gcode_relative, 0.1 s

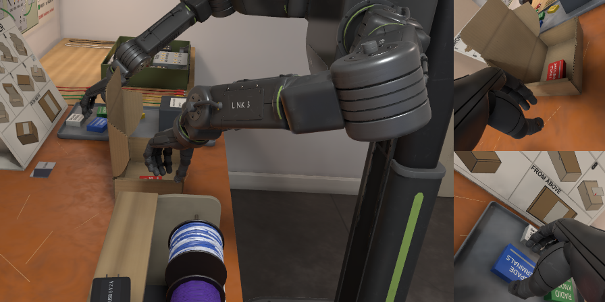R 636 -292 41, -1 0 -100, 97 -23 -1, 54, tips 13 7 104, 18 73 105, 4 73 105, -11 73 102, -23 75 91. L 414 192 130, 5 -7 -100, -64 77 -9, 20, tips 12 -23 104, 18 -55 105, 3 -56 105, -11 -56 102, -23 -58 91. Base. Camera 393 1016 563, -8 -90 -42, -99 5 9

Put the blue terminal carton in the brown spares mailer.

T1 G91 G1 X-0.3 Y0.1 Z-7.1 A-0.2 B-0.4 C0.0 S54.3
T2 G91 G1 X0.0 Y0.0 Z0.0 A0.0 B0.0 C0.0 S20.2
